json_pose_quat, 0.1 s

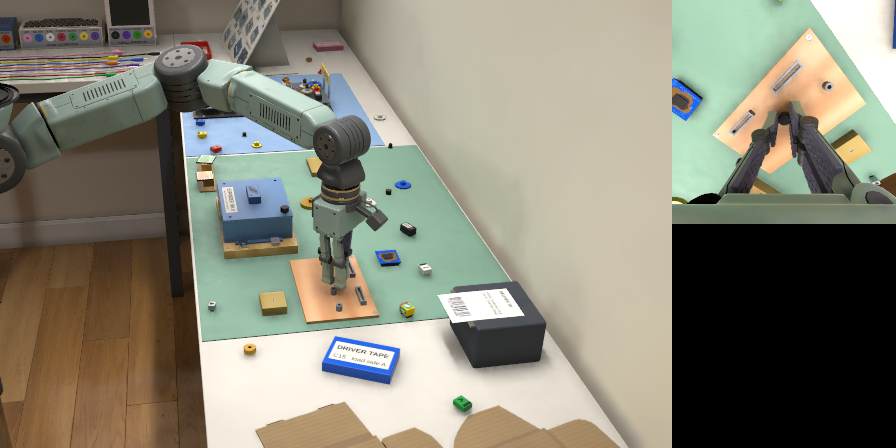R 799 -209 819, 0 0 -100, -71 -70 0, 14. Base. Camera 542 -1400 1578, 18 86 -48, 98 -19 2
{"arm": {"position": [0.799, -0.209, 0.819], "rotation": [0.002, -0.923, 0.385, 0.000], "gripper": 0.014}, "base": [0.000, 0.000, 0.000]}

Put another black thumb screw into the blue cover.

{"arm": {"position": [0.799, -0.209, 0.824], "gripper": 0.010}}
